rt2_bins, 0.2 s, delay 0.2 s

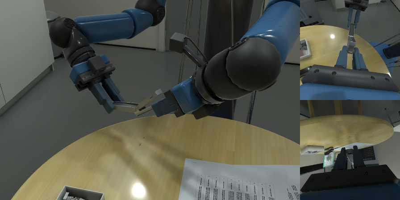R 507 -235 75, 41 70 -58, -86 50 0, 21. L 586 -97 146, -37 -64 -67, -87 50 0, 19. Camera 1100 6 499, -81 -21 -54, -25 97 0

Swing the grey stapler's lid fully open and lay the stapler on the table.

0 128 128 128 128 128 128 224 128 128 128 128 128 128 129
